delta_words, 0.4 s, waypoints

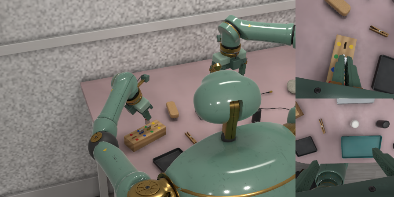R 262 938 1399, 0 100 0, 88 0 48, 110. L -24 1097 1417, 36 89 27, 63 -1 -78, 4. Camera 1206, -1 58 81, 100 2 0

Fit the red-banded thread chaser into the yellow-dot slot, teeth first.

R right 0 tipaway 0 L right 33 down 19 away 26 tipaway 0 close 4
